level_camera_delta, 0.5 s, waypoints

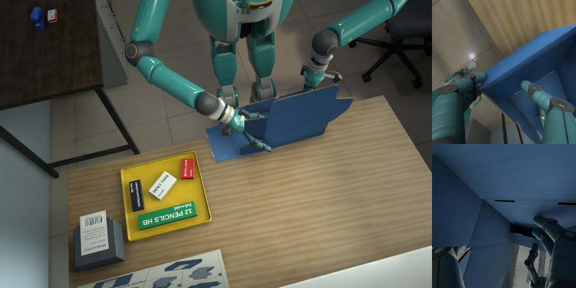R 111 953 547, 82 54 -20, 6 27 96, 99, tips 0 -59 146, 12 57 146, -12 58 147. L 256 929 678, -6 99 -9, -36 -11 -93, 57, tips 0 38 145, 12 -36 146, -12 -37 147. Base. Camera 1774, -5 88 48, 100 6 0

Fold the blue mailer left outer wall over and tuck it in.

R500512503497500503503t500500500i500509498m500501500 L499513499510499496497t500498500i500502500m500503500 B500500500
